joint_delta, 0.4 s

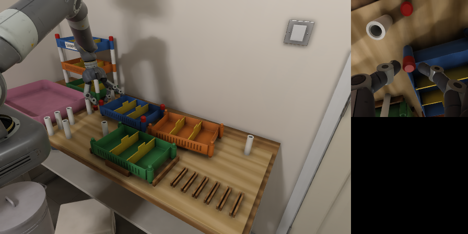R joints -17 61 26 73 -55 68 54, 634 313 907, 1 -15 -99, 94 -33 7, 31, tips 0 -28 176, 30 117 164, 0 26 178, -30 116 164. Torso joints 856. Camera -60 -571 1422, 74 45 -50, 53 -85 3

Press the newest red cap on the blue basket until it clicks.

R525468523513493508486502t500499500i500508493m500501500r500508493
